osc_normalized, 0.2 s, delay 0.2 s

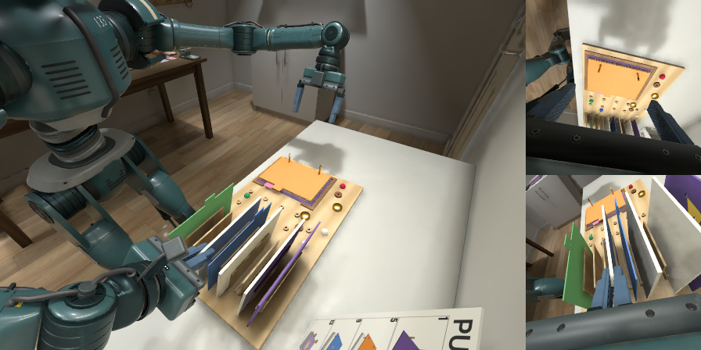R 463 -181 133, 9 83 -54, 94 -26 -24, 4. L 544 317 191, -11 -36 -92, 96 -28 -1, 110. Base. Camera 664 -380 522, -30 72 -63, 93 37 -2

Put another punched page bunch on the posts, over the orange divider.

[0.021, 0.016, 0.112, 0.000, 0.000, 0.000, 1.00, 0.000, 0.000, 0.000, 0.000, 0.000, 0.000, -1.00, 0.000, 0.000, 0.000]
